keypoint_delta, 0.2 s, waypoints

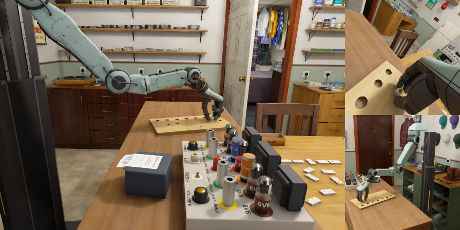R 209 349 1150, 5 100 2, 93 -5 38, 18, tips 20 37 148, 30 75 150, 8 73 150, -13 48 76. Base. Camera 388, 0 29 96, 100 -1 0

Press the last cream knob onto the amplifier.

R498483490514498507487500495t501509498i500495499m500495498r500501495 B500500500
